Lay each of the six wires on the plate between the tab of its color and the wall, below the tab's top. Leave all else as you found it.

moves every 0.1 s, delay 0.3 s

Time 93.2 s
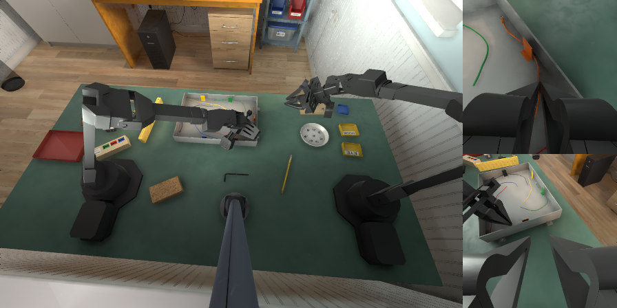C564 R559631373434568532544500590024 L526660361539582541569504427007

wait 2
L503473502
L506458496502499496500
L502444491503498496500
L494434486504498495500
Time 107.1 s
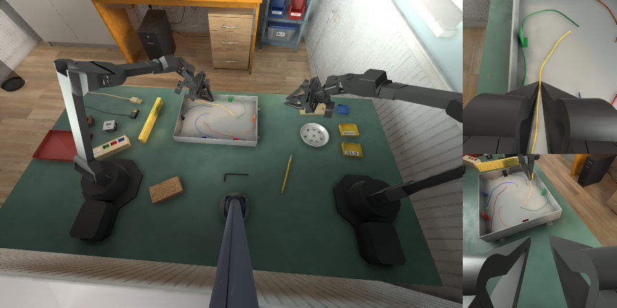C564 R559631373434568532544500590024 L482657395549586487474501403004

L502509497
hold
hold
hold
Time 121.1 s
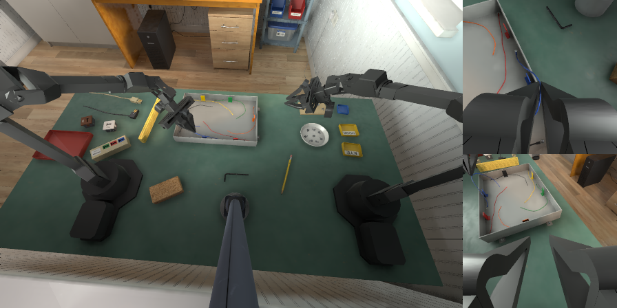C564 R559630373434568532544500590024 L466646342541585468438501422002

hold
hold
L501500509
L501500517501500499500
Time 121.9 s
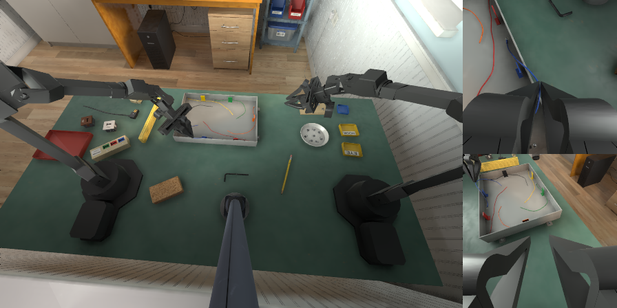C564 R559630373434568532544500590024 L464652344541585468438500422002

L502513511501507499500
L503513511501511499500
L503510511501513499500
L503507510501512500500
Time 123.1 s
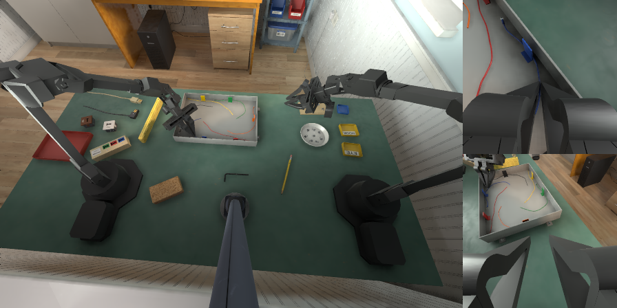C564 R559630373434568532544500590024 L463660350534585460425499434001

hold
L505499507
hold
L504496507
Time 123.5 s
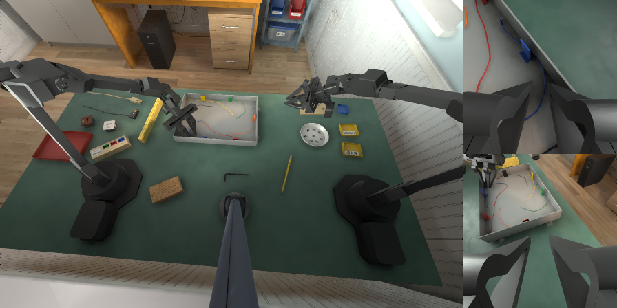C564 R559630373434568532544500590024 L463660350533585459424499435022

L500485504502499499500
L497470501502498499500
L502452501501495497500
L512442503501493494500
L531454505500488492500
L549470508499484490500
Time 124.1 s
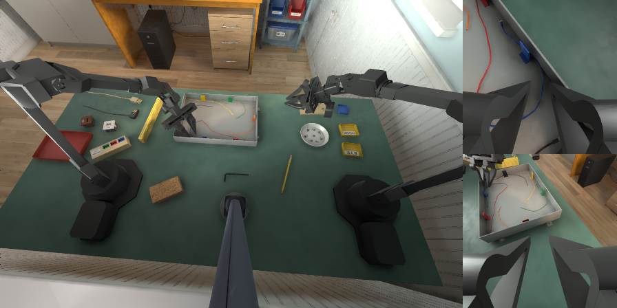C564 R559630373434568532544500590024 L462655349534585460426498433024

L561484507498481489500
L566492507498479490500
L564497507499478493500
L560500506501478496500
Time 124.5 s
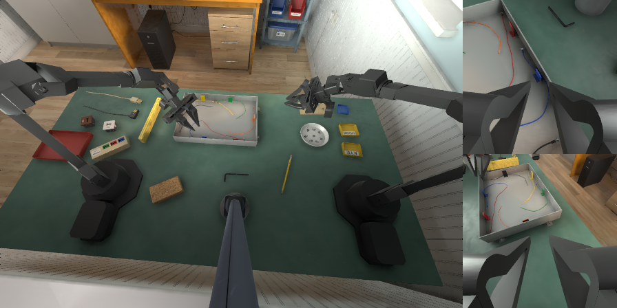C564 R559630373434568532544500590024 L473646350546581464437500422024

L552502504503482498500
L542504503504486500500
L527504503
L515503503
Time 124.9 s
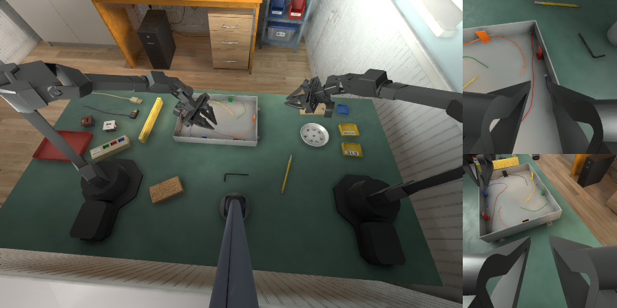C564 R559630373434568532544500590024 L491648351556579475458501409024

L507500504
hold
hold
hold
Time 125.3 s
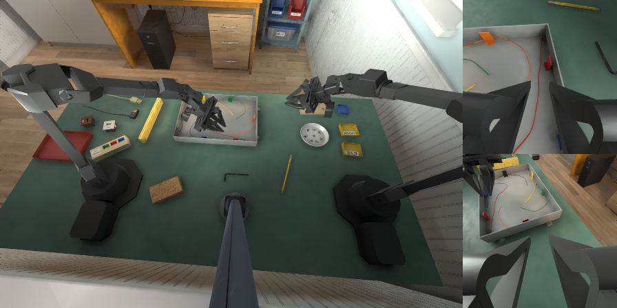C564 R559630373434568532544500590024 L496651351556580480464502407024

L503503501500500499492
L503512500
L503520500
L502524499
L502522499
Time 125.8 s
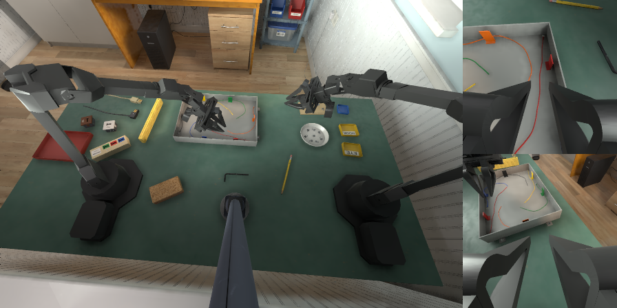C564 R559630373434568532544500590024 L496652351556580480464502407017

L502518499
L502511499
hold
L501503499500499500500
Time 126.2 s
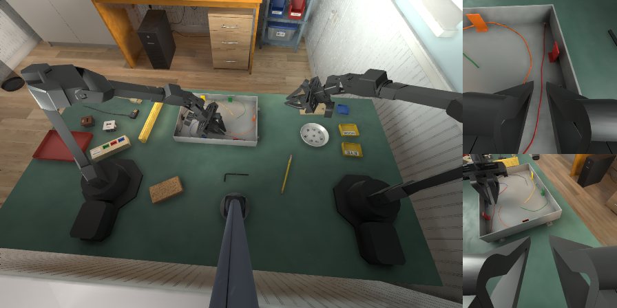C564 R559630373434568532544500590024 L497660351556580480464502407016

hold
hold
L501502498500499500497
L501501498
hold
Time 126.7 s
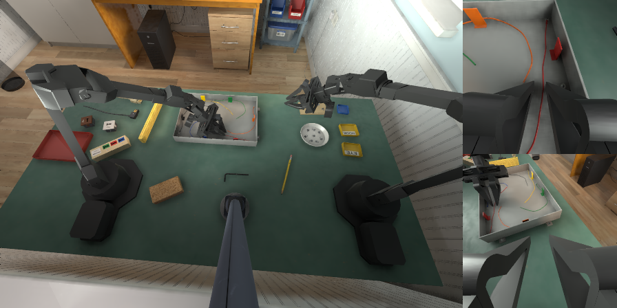C564 R559630373434568532544500590024 L497661351557580480464503407015

L500500497
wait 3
L500500497500501501503
L500500497500501501503
L500500497500501501497
hold
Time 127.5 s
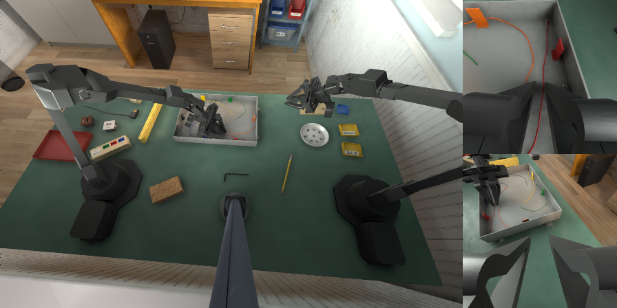C564 R559630373434567532544500590024 L497661352558580481465503406012

hold
hold
hold
hold
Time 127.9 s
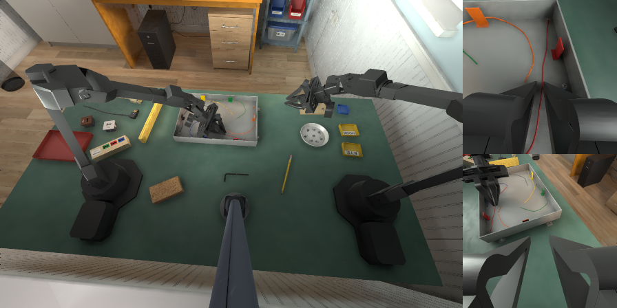C564 R559630373434567532544500590024 L497661352557580481465503406009

L501500497500501500497
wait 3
L502498497500501500500
L503493500501500499500
L504484501
L505474502502500498500
L506468502
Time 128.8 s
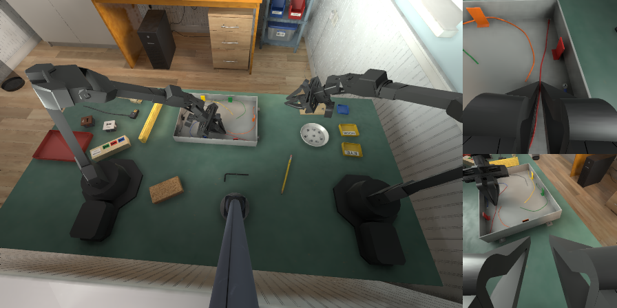C564 R559630373434567532544500590024 L497661352557580481465503406002

L507468504
hold
L506480504503501496500
hold
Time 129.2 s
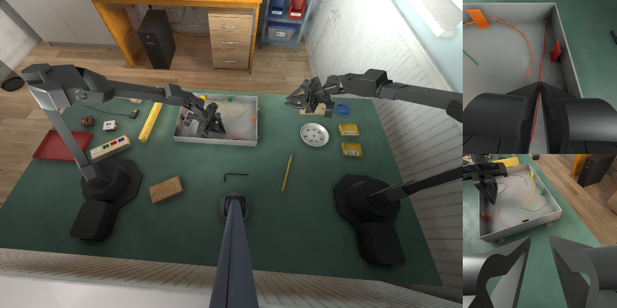C564 R559630373434567532544500590024 L497657351556580481466501406002

hold
L508476503503504497500
L510469502502508498500
L513465499501513498500
L515464495501517498500
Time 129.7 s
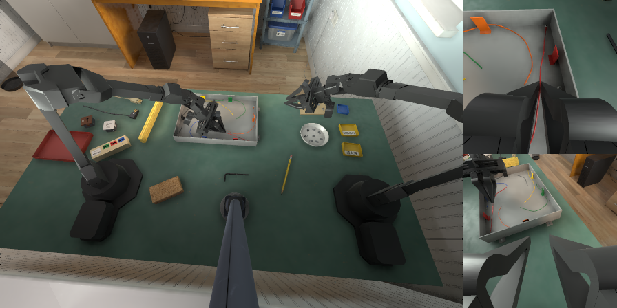C564 R559630373434567532544500590024 L497657351556580480464502407002

L515466491501519498500
L514470485501520499500
L510476476501516498500
L506482470
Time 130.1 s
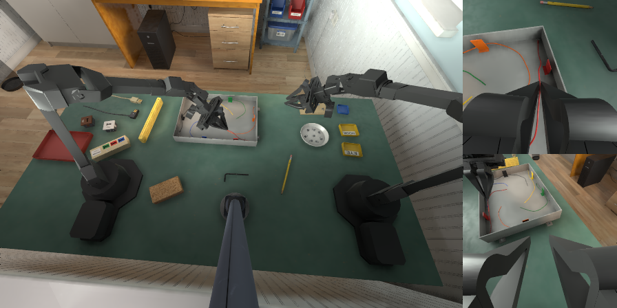C564 R559630373434567532544500590024 L500648350552580471450501413002

L501494473
L496504479
L492511492501501498500
L491513501
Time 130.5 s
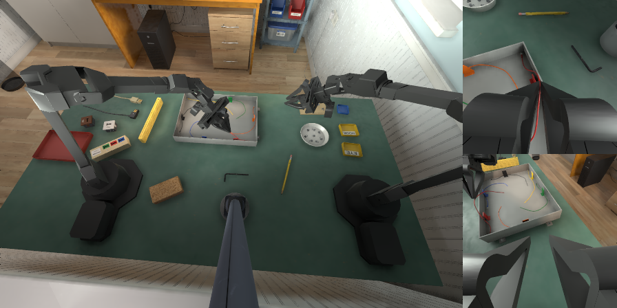C564 R559630373434567532544500590024 L501646342547580463439500421002

L493508504500499499500
hold
hold
hold
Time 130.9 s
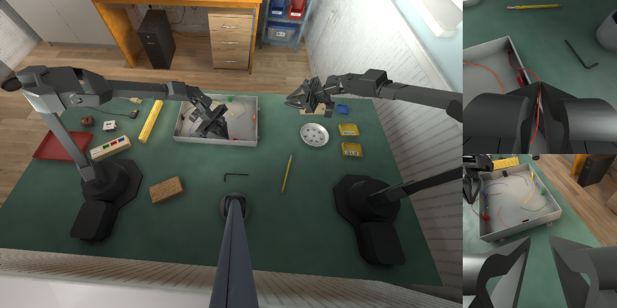C564 R559630373434567532544500590024 L498651339547580463437501422002

L503497509
L504496516501500498500
L504497521
L503500522
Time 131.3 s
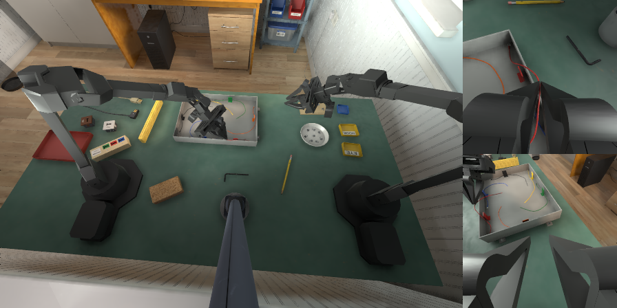C564 R559630373434567532544500590024 L498652340547580463438500421002

L500507515501497498500
L498511509501494499500
L500507506501488498500
L501504504501484497500
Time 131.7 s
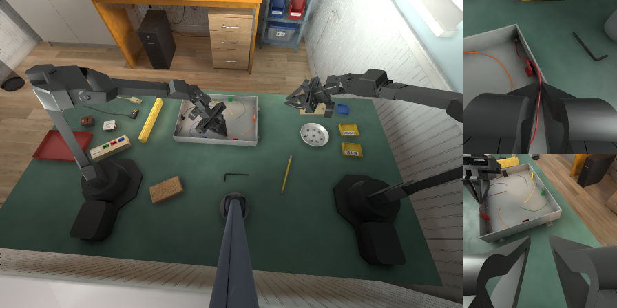C564 R559630373434567532544500590024 L497654345547580463438500421002

L503501505502480497500
L505497505502478496500
L505494505503481496500
L504493504502485496500
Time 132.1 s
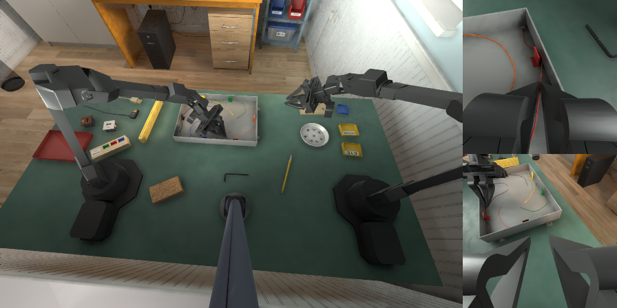C564 R559630373434567532544500590024 L497659347552580471451500413002

L503491503502490497500
hold
L502491503
hold
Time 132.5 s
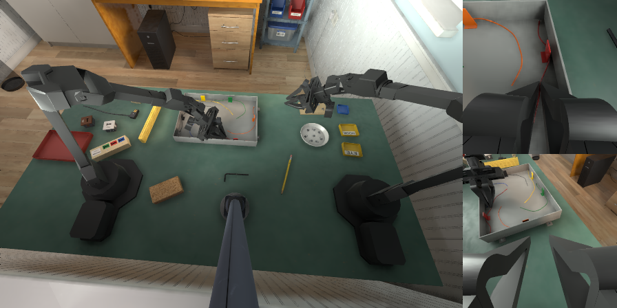C564 R559630373434567532544500590024 L497661347557580482467502406002

L502491503501499498510
hold
hold
hold
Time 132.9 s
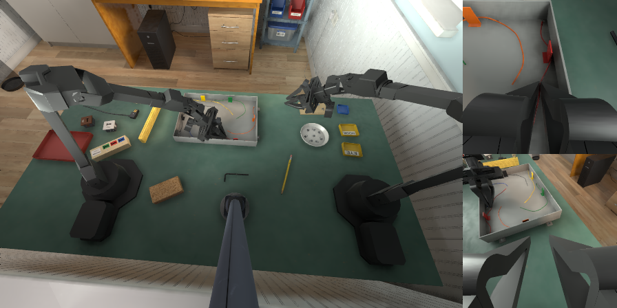C564 R559630373434567532544500590024 L497661347558580483469502405004

L501490503
L500481499
L497471495501500499500
L494459491
L493452488
L493454487502502498500
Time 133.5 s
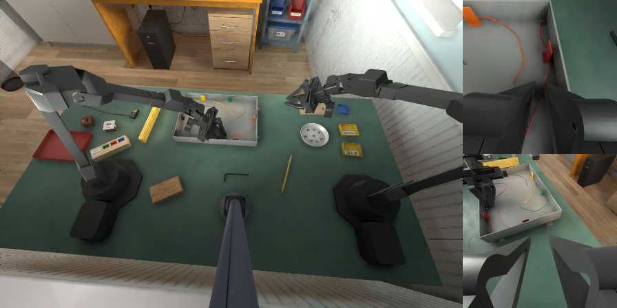C564 R559630373434567532544500590024 L497660347557580483469502405012

L493461488
L495471492
hold
hold
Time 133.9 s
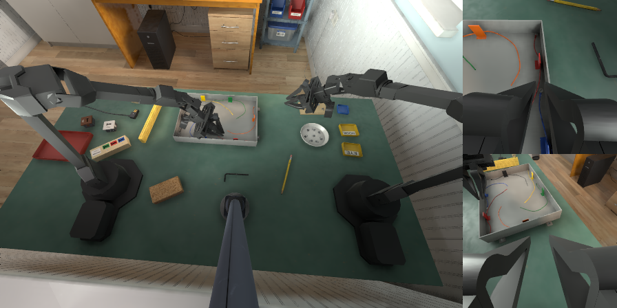C564 R559630373434567532544500590024 L495649344557580483469501405012

hold
L489488504
L476486509500500497500
L461483517
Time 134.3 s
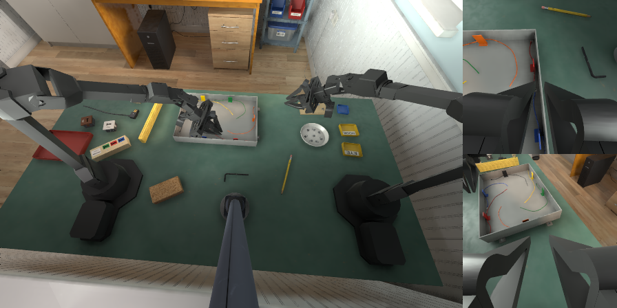C564 R559630373434567532544500590024 L493646343557580482468502405012

L451482522500499496500
L443481523500499496500
L438481523500500495500
L436481523
